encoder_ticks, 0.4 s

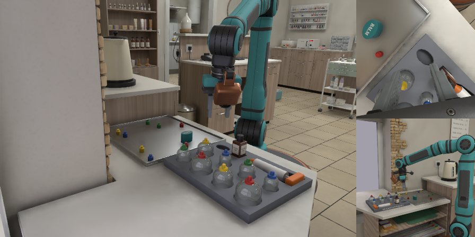R joints -40 -4 115 -4 75 -29, 457 318 859, -4 -11 -99, -94 34 0, 45. Camera 903 1016 1096, -38 -87 -30, -92 40 2
1590,1999,3359,2008,2903,1719,45

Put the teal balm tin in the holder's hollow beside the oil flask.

1666,1983,3391,2029,2865,1856,45
